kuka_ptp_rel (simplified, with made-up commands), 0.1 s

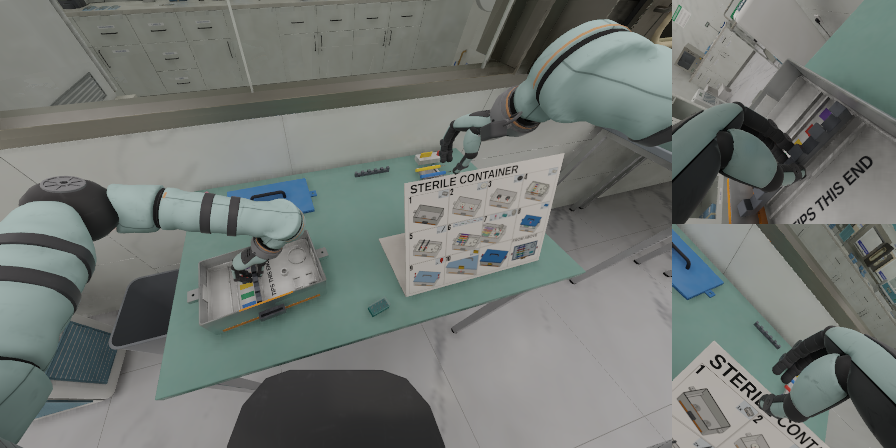R joints 84 81 -56 118 104 -85 70, 500 -222 319, 0 0 -100, 97 26 0, 23, tips 13 21 105, 18 57 106, 4 57 106. L joints 82 46 -91 107 139 -137 -119, 386 202 72, -6 3 -100, 33 -94 -4, 10, tips 13 -28 105, 18 -50 105, 4 -50 105. Torso joints 242. Base. Head 0 44. Camera 141 -1 582, 62 0 -78, 0 -100 0

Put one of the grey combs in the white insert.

R: GRIP(23.3)
L: PTP_REL {A1 0.45, A2 -0.89, A3 -1.01, A4 -0.77, A5 0.33, A6 -0.43, A7 0.49}
L: GRIP(0.0)
